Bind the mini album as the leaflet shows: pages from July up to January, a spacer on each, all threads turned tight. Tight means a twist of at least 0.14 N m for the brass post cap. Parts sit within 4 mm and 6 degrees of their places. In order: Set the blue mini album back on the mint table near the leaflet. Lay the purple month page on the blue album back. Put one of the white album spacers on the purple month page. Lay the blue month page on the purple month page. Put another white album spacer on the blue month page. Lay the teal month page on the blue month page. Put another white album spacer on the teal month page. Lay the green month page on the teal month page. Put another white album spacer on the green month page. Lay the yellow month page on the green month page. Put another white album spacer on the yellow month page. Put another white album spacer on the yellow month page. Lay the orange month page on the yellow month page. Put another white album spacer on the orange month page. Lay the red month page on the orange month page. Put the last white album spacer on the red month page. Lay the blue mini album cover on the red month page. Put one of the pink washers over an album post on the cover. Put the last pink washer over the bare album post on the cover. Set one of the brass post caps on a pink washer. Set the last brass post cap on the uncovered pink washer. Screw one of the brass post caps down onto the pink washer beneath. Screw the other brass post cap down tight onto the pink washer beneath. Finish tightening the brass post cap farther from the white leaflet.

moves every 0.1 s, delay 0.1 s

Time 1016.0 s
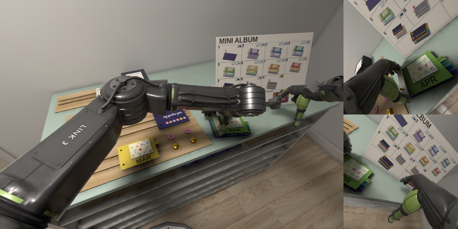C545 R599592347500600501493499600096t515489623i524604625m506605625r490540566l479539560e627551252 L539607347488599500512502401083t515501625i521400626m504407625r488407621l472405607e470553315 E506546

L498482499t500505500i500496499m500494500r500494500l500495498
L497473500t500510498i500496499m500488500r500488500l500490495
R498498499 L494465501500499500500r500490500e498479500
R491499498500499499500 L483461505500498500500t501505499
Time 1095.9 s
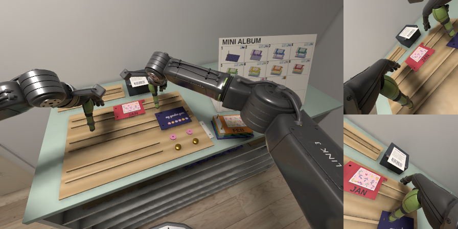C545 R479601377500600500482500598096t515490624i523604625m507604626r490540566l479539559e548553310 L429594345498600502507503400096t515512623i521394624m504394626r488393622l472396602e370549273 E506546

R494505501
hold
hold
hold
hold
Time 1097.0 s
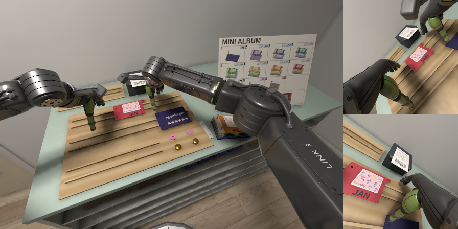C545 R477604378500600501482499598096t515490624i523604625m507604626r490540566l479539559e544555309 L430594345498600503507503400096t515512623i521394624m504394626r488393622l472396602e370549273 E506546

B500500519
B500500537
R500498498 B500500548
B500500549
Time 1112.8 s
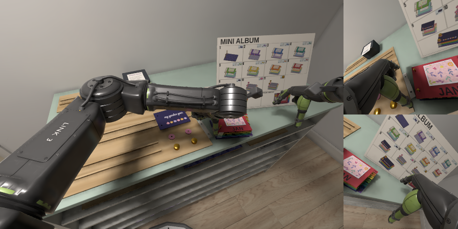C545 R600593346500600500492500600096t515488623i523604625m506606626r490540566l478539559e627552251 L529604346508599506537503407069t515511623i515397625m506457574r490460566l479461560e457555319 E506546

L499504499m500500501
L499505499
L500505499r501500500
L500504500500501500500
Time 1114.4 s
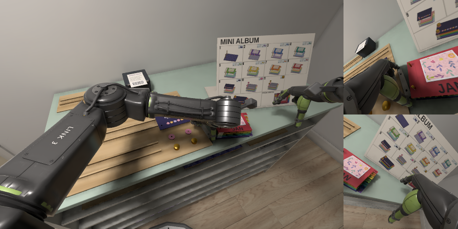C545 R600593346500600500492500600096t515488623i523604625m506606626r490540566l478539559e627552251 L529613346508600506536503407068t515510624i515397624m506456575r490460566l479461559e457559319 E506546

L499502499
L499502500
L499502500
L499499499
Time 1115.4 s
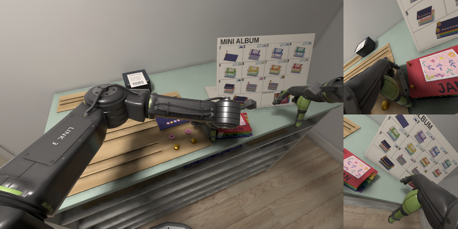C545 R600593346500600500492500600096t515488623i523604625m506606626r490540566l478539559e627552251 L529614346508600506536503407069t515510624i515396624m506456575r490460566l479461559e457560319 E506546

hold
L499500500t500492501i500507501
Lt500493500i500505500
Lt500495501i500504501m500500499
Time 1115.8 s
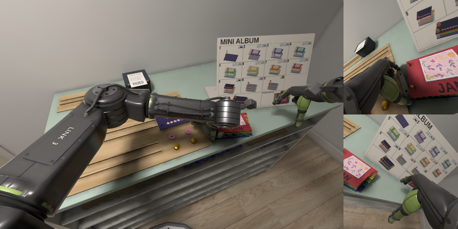C545 R600593346500600500492500600096t515488623i523604625m506606626r490540566l478539559e627552251 L529614346508600506535502407060t515505624i515403625m506456575r490460566l479461559e457560319 E506546

Lt500490502i500508502m500500497r500499498l500500499
Lr500500497l500500497
Li500508501m500500497
Lm500500497r500500497
Lm500500497r500500497l501499498
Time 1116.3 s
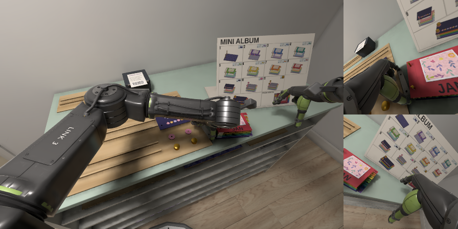C545 R600593346500600500492500600096t515488623i523604625m506606626r490540566l478539559e627552251 L529614346508599506535502407059t515504624i515405626m506456571r491460563l479461557e457560319 E506546

Lt500490501m500500497
L499499499
Lm500500498r499499499l500499499
L499498499
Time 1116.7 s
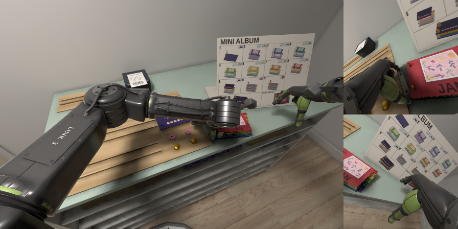C545 R600593346500600500492500600096t515488623i523604625m506606626r490540566l478539559e627552251 L529614346508600506536502407058t515503624i515405626m506456568r491460561l479460555e457559319 E506546

L499496499
L499495499
L499494499t500495500i500505500r500499499l500500499
L499493499t500495500i500505500m500499498r500499498
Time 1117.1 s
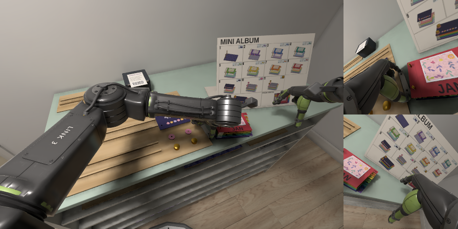C545 R600593346500600500492500600096t515488623i523604625m506606626r490540566l478539559e627552251 L529612346508600506536503407047t515495625i515411627m506456567r490459560l479459554e457559319 E506546

Lt500505499i500495499m500500501r501500500l500501500
Lm500500506r500501506l501502505
Lm500500506
Lm500500506l500501504
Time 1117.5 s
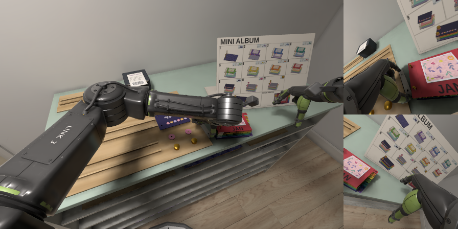C545 R600593346500600500492500600096t515488623i523604625m506606626r490540566l478539559e627552251 L529611346508600506536503407051t515498625i515408626m506456570r490460562l479461556e457558319 E506546

Lr500500502l500500502
Lt500496499i500504498
L499499500t500495497m500500501r500500501
L499499501t500494495i500505495
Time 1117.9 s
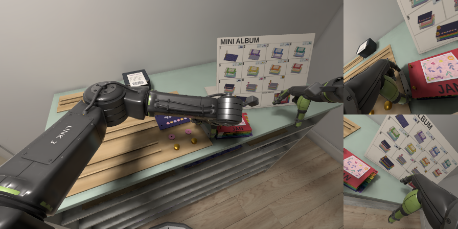C545 R600593346500600500492500600096t515488623i523604625m506606626r490540566l478539559e627552251 L529611346508600506536503407049t515498624i515410625m506456574r490460565l479461559e457558319 E506546

Lt500496500i500503501
L499500499t500501500i500500498
L499502499t502500498i500501497
L499503499t500500497i500500497
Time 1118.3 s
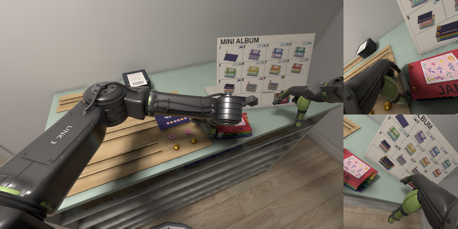C545 R600593346500600500492500600096t515488623i523604625m506606626r490540566l478539559e627552251 L529611347508600506536503407044t515494622i515413623m506456574r490460566l479461559e457558319 E506546

L499502499t499499497i500500498
L499502499
L499502499
L499502499
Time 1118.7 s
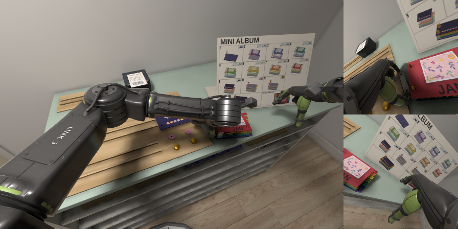C545 R600593346500600500492500600096t515488623i523604625m506606626r490540566l478539559e627552251 L529613346508600506536503407043t515493619i515414620m506456574r490460566l479461559e457559319 E506546

L499501500
L499501500
hold
L499499499t501500500
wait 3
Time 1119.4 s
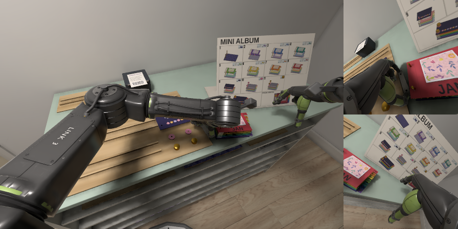C545 R600593346500600500492500600096t515488623i523604625m506606626r490540566l478539559e627552251 L529614347508600506535503407043t515493619i515414620m506456574r490460566l479461559e457560319 E506546

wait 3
L499500500498500499500
L498502500497500499500
L498502500498500499500
L499502499
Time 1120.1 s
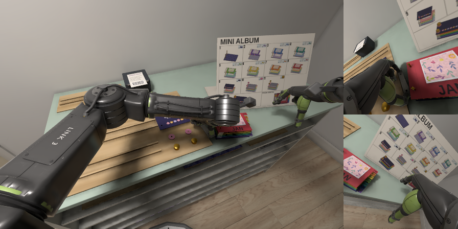C545 R600593346500600500492500600096t515488623i523604625m506606626r490540566l478539559e627552251 L529614347509600504535500406043t515493619i515414620m506456574r490460566l479461559e456560319 E506546

L499503499
hold
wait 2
L499502498500500500500
L499502500i500499501
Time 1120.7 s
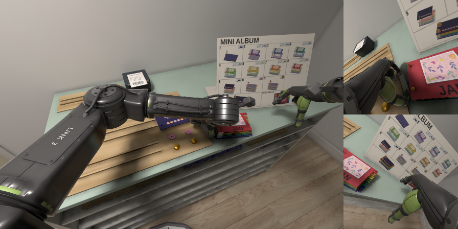C545 R600593347500600500492500600096t515488623i523604625m506606626r490540566l478539559e627552252 L529614347509600504535500406043t515493619i515414619m506456574r490460566l479461559e456560319 E506546

L497502505500501499500t499500500
L496502510
L495502512500501499500i499498501
L495502514i500499500
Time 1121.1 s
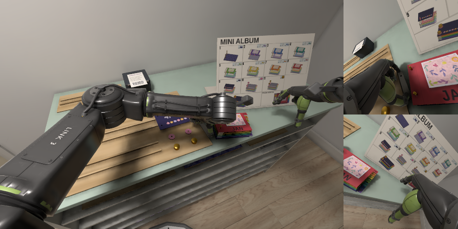C545 R600593346500600500492500600096t515488623i523604625m506606626r490540566l478539559e627552252 L528614350510599504534501406043t515493618i515413620m506456574r490460566l479461559e455560319 E506546

L495502515501500498500t500499501
L495501516i501501500
L494502517501500499500i500501500
L494502519501499499500
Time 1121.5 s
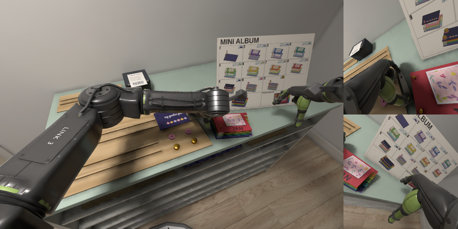C545 R600593347500600500492500600096t515488623i523604625m506606626r490540566l478539559e627552252 L527614356512599504534500406044t515494619i515413620m506456574r490460566l479461559e453560320 E506546

L493502519502497498500
L494502518502495498500t499497499
L496502518502494499500
L499502517502491499500
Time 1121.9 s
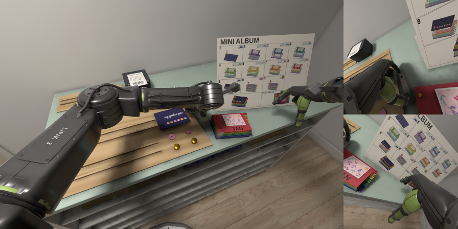C545 R600593347500600500492500600096t515488623i523604625m506606626r490540566l478539559e627552252 L525614364515599506538500408044t515494619i515413620m506456574r490460566l479461559e452561320 E506546

L502501516501487499500
L504501515501484499500
L505500513502482499500t501499500
L504500510502482499500
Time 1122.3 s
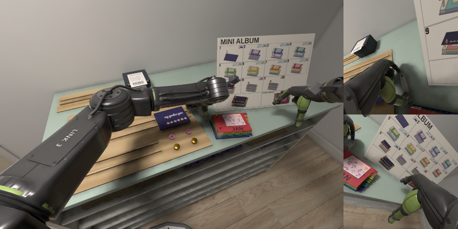C545 R600593346500600500492500600096t515488623i523604625m506606626r490540566l478539559e627552251 L527614371515598509555499417042t513492619i515413620m506456574r490460566l479461559e460562318 E506546

L504500508502484499500t502500500
L503500506502485499500
L503501505502486500500t502501500
L502501504501487500500
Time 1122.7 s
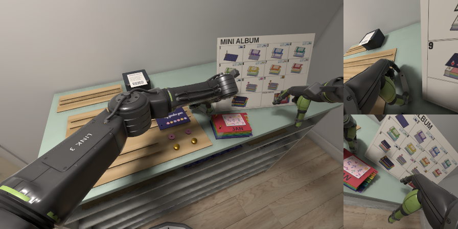C545 R600593346500600500492500600096t515488623i523604625m506606626r490540566l478539559e627552251 L529613375514598515573500432041t514491618i515413620m506456574r490460566l479461559e471562314 E506546

L502501502501489500500t502502501
L501501501501492500500
hold
Lt500501500
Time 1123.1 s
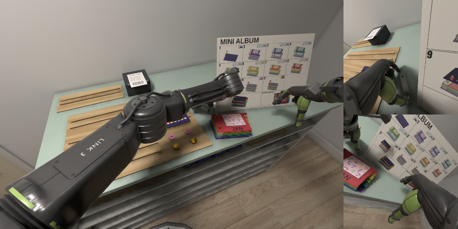C545 R600593346500600500492500600096t515488623i523604625m506606626r490540566l478539559e627552251 L529613377512598518582500443043t516493619i515413620m506456574r490460566l479461559e481561310 E506546

hold
hold
L496499500
L493499501t499500500
L491499502
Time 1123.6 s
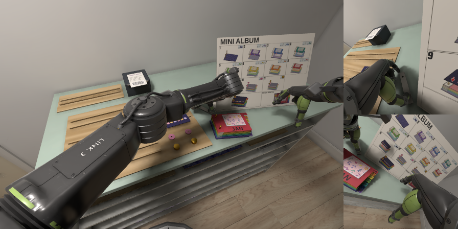C545 R600593346500600500492500600096t515488623i523604625m506606626r490540566l478539559e627552251 L529613377512598518582500443044t516494619i515413620m506456574r490460566l479461559e481561309 E506546

L492498501
L493494499
L494489497500502500500
L496490497500507501500
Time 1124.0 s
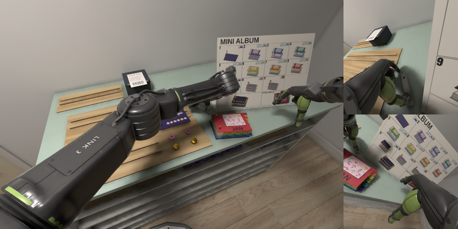C545 R600593346500600500492500600096t515488623i523604625m506606626r490540566l478539559e627552251 L526612377512598518582500443043t515493619i515413620m506456574r490460566l479461559e477561311 E506546

L497493498501511501500
L497495499501515502500
L497495499500517502500
L498495498500518502500
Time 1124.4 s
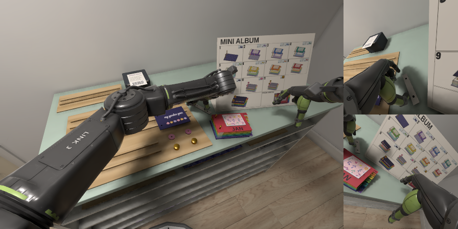C545 R600593346500600500492500600096t515488623i523604625m506606626r490540566l478539559e627552251 L525610377512598516570503429043t515493619i515413620m506456574r490460566l479461559e469561315 E506546

L498494498500519502500e480494507
L498495499500519502500
L498495499500519502500
L498495498500518502500
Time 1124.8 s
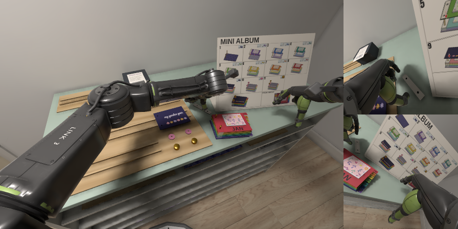C545 R600593346500600500492500600096t515488623i523604625m506606626r490540566l478539559e627552251 L525608376513598512547505412043t515493619i515413620m506456574r490460566l479461559e460559318 E506546

L498494498500518502500
L500496499500519502500
L502497500500519502500
L502499500500518502500e490498501
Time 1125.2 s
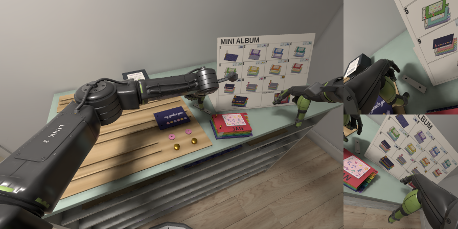C545 R600593346500600500492500600096t515488623i523604625m506606626r490540566l478539559e627552251 L525607376511599508520506402043t515493619i515413620m506456574r490460566l479461559e452558320 E506546

L502500500500518502500
L502501501500519502500
L503502500500519502500
L502501501501518502500
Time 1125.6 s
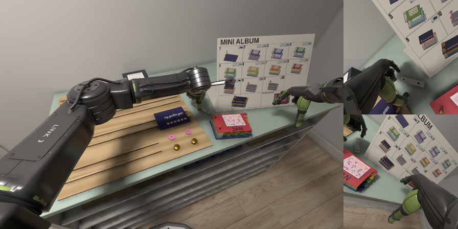C545 R600593346500600500492500600096t515488623i523604625m506606626r490540566l478539559e627552251 L526608376509599505492506401043t515493619i515413620m506456574r490460566l479461559e448558320 E506546

L502501500500518502500e496497501
L502500500500519502500
L502500501500519502500
L501501501500518502500
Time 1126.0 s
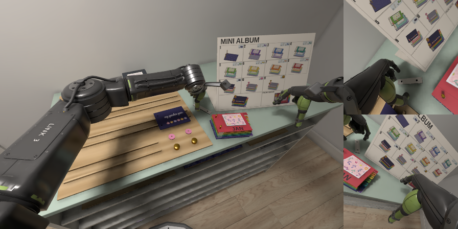C545 R600592346500600500492500600096t515488623i523604625m506606626r490540566l478539559e627552251 L527609377506600503464505407043t515493619i515413620m506456574r490460566l479461559e445557320 E506546

L502501500500518502500
L502501500501515502500
L501500499501513501500
L500500499500510501500
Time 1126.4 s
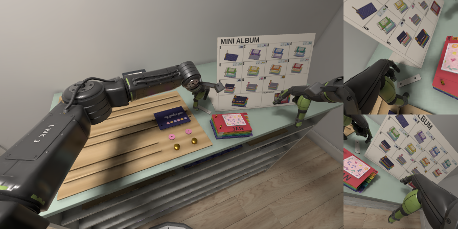C545 R600592346500600500492500600096t515488623i523604625m506606626r490540566l478539559e627552251 L529610377503600502442503418043t515493619i515413620m506456574r490460566l479461559e445558320 E506546

L500500500500507501500
hold
hold
hold
